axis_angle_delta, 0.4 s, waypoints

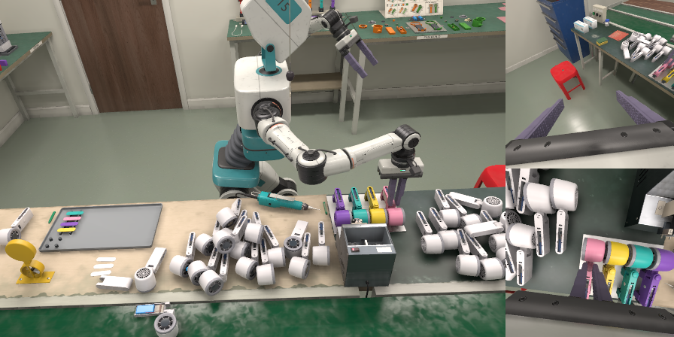R 455 -459 820, 1 -1 -100, -100 3 -1, 13. L 492 112 1046, 60 -38 -70, -54 -84 0, 128. Base. Camera 12 -1435 1752, -2 79 -61, 100 -2 -6

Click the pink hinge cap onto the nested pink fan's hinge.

right position: 0.0 0.0 -1.7; rotation: 0.59 0.81 0.00 0.5; gripper: 0.3
left position: 0.1 -0.1 -0.1; rotation: 0.60 0.79 0.09 0.1
base: 0.0 0.0 0.0
